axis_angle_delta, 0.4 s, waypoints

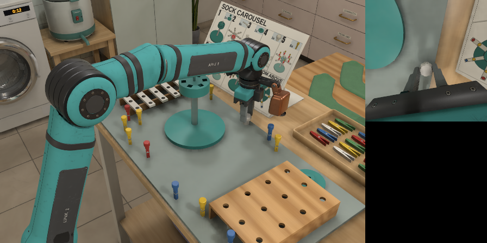R 759 306 47, 0 0 -100, 78 63 0, 32. Camera 297 -625 807, 20 77 -61, 96 -27 -3

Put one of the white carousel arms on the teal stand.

position: -1.3 -1.6 2.1; rotation: -0.48 -0.49 0.73 0.7; gripper: 0.0
